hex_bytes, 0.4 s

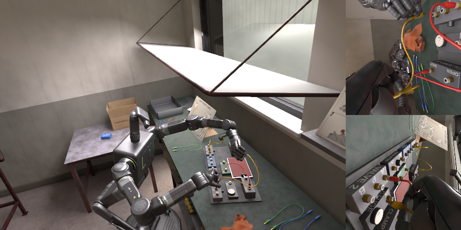R 151 903 937, 73 68 9, -13 1 99, 0, tips 17 36 106, 19 57 108, 6 45 63, -10 42 56, -22 41 51. L 320 821 1031, 61 68 -40, 54 0 84, 0, tips 17 -36 106, 19 -57 108, 6 -46 63, -10 -44 56, -22 -42 50. Base. Camera 1025, -6 42 90, 99 13 0

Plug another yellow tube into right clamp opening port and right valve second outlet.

84A7F08607F5805818FFF80080080080080080080080080080080080080080080093D75EACB7F681D7F5FFF7FB81380C8057F1801800800800800800800800800800800800800
